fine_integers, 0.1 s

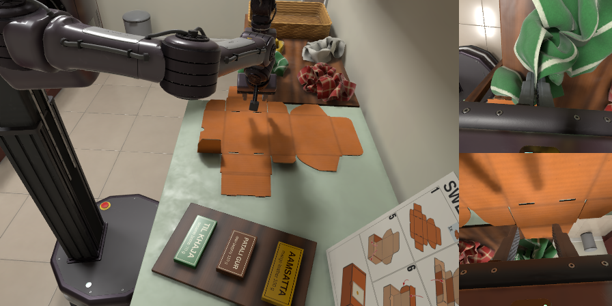R 555 67 70, 9 57 -82, -99 16 0, 50. L 611 314 62, 0 0 -100, 98 -18 0, 4. Base. Camera 369 -803 641, 9 73 -68, 99 -11 1
55547,6717,6982,-17017,19975,5352,4959,61052,31392,6217,-24078,-20174,50,366,0,0,0

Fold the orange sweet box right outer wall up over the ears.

55523,6752,6982,-17022,19975,5346,4959,60720,29767,6200,-24099,-20157,82,0,190,1427,15
